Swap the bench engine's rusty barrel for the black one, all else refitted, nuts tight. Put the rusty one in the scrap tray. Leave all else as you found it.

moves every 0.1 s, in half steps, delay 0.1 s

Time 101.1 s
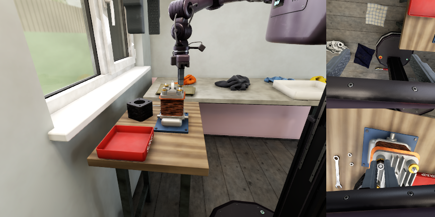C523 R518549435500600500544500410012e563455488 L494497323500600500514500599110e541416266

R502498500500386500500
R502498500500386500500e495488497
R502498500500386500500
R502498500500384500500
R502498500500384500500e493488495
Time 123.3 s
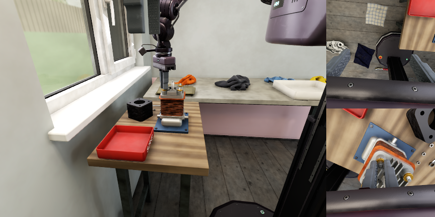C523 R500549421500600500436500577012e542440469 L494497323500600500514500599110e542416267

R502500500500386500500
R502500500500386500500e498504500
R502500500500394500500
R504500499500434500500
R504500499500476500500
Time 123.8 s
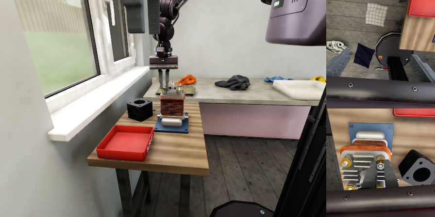C523 R500549421500600500401500486012e542440468 L494497323500600500514500599110e542416267

hold
hold
R502500500500502500510
R502500500500502500508
hold
hold
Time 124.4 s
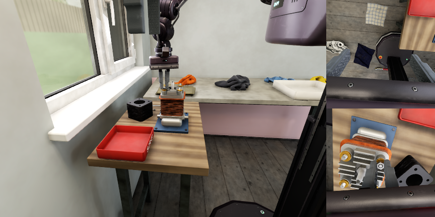C523 R500549421500600500402500482022e542440468 L494497323500600500514500599110e542416266

R502498500500508500500
R502498502500548500500
R502498502500592500500
R502498502500610500500
R502500502500612502500
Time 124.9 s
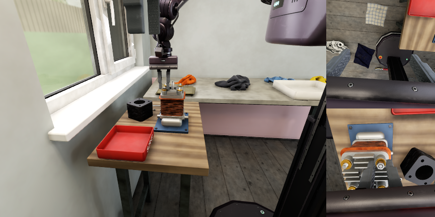C523 R500549421500600500404501529020e543444470 L494497323500600500514500599110e542416266

R502500500500614502500
R504498499500614500500
R502498500500614500500
R502498500500616500500e498516500
R502498500500616500500
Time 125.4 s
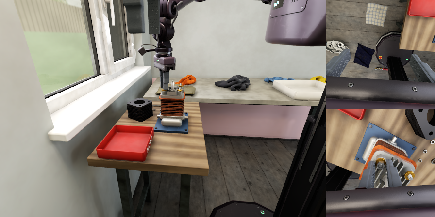C523 R500549421500600500481500598020e544450473 L494497323500600500514500599110e542416266

R502498500500614500500
R502500500500614500500e498502498
R502500502500614500500
R502498500500614500500e498500498
R504498499500614500500e495494493
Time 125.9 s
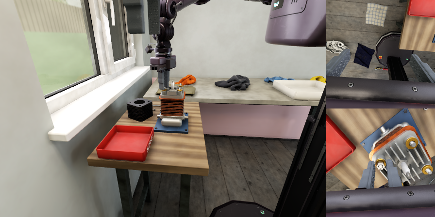C523 R500549421500600500585500553020e544452474 L494497323500600500514500599110e542416267

R502498500500614500500
R502500500500614500500e498500498
R502500502500614500500
R502498502500614500500e498504498
R504500501500614500500e495494493
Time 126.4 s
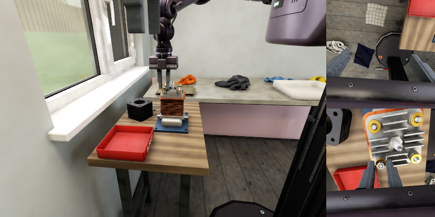C523 R500549421500600500591500460020e544453474 L494497323500600500514500599110e542416266

R504498499500614500500
R502498500500614500500e495498493
R502498500500614500500
R502498500500614500500e498508498
R504500501500608500480
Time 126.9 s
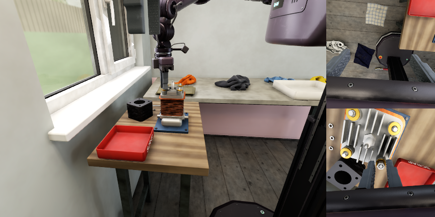C523 R500549421500600500507500400020e544453474 L494497323500600500514500599110e542416267

R502498500500566500500
R502500500500522500500
R502498500500504500500
hold
hold
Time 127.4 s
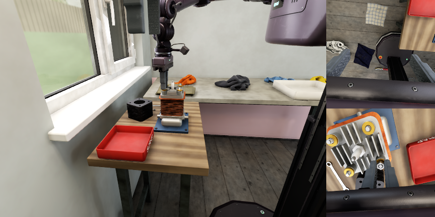C523 R500549421500600500466500406012e544454474 L494497323500600500514500599110e542416267

R502498500500492500500
R502498500500450500500
R502498500500408500500e495482493
R502498500500390500500
R502498500500386500500
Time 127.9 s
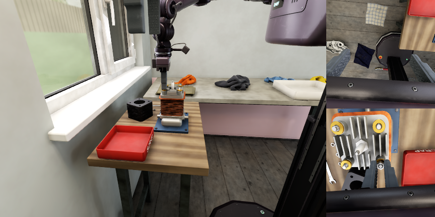C523 R500549421500600500512500401012e544451473 L494497323500600500514500599110e542416266

R502498500500386500500e494476489
R502498500500386500500
R502498500500386500500
R502498500500386500500
R502498500500384500500e494476487
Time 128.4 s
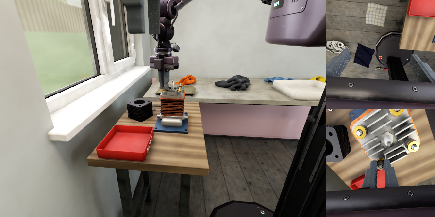C523 R500549421500600500597500476012e543446471 L494497323500600500514500599110e542416267

R504498499500386500500
R504498499500386500500
R504498499500386500500
R504498499500386500500e497492492
R504498499500386500500e497502496
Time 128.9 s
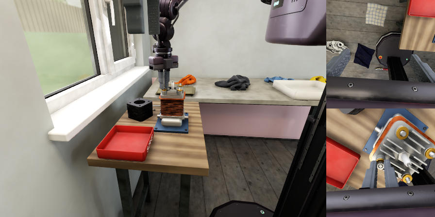C523 R500549421500600500574500567012e543441469 L494497323500600500514500599110e542416266

R504498499500386500500
R504498499500386500500e495498493
R504498499500386500500e495506497
R504498499500386500500
R504498499500386500500e498504498
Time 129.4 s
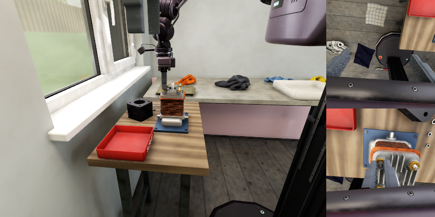C523 R500549421500600500464500593012e543440468 L494497323500600500514500599110e542416266

R504498499500386500500
R504498499500386500500e498506500
R504498499500386500500
R502498500500386500500e495506497
R502498500500394500510
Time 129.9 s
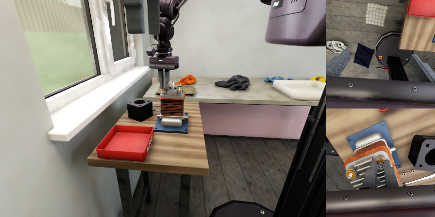C523 R500549421500600500402500522012e543440469 L494497323500600500514500599110e542416266

R502498502500434500508
hold
hold
R502498500500508500500
R502498500500548500500
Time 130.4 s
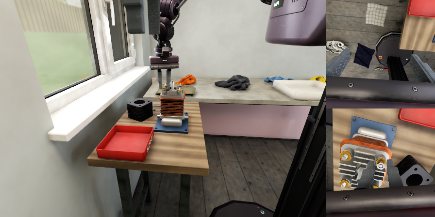C523 R500548421500600500402500483020e543440468 L494497323500600500514500599110e542416266

R502500500500592500500
R502500502500610500500
R502498502500614500500
R502498502500614500500e501520508
R504500499500614502500
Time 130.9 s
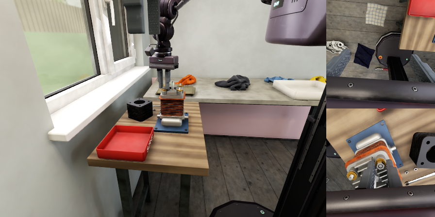C523 R500548421500600500425500566020e543446472 L494497323500600500514500599110e542416266

R504500499500616502500
R502498500500616500500
R502498502500614500500e498518500
R502500500500614500500
R502498498500614500500e498508500
